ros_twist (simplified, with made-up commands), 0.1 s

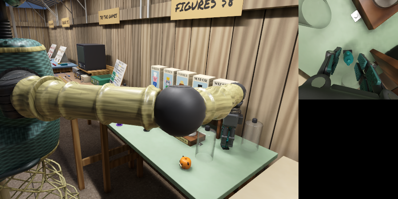R 834 -471 49, 7 6 -100, 77 63 9, 50. Base. Camera 94 -955 505, 51 80 -32, 85 -53 2

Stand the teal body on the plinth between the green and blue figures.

twist: {linear: {x: -0.001, y: 0.002, z: -0.006}, angular: {x: 0.00, y: 0.00, z: 0.00}}
gripper: {position: 0.050}
cmd_vel: {linear: {x: 0.000, y: 0.000}, angular: {z: 0.00}}
